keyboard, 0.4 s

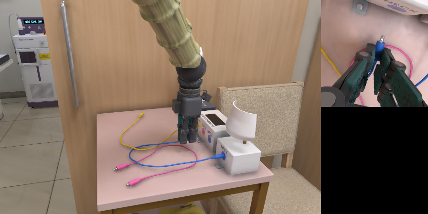R 88 399 693, 0 100 0, 26 0 -97, 10. Base. Camera 1253, 0 39 92, 100 -1 0

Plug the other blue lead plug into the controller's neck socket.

> d3 f1 s8 e2 x5
